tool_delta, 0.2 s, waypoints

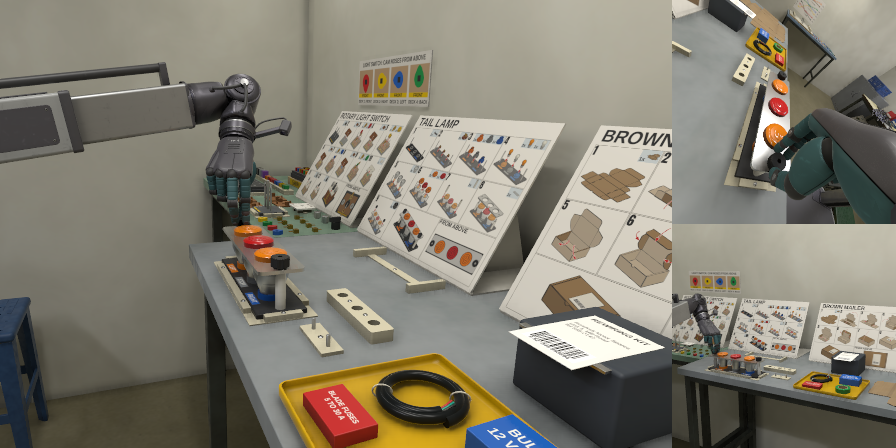R -159 192 863, 0 100 0, 4 0 -100, 19, tips 15 30 122, 24 64 123, 6 64 123, -8 28 65, -17 31 57. Base. Camera 282, 1 23 97, 100 -3 0

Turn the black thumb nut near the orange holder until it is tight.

R499499498501499464501t500501499i500501500m500501500r500499501l501500500 B500500500
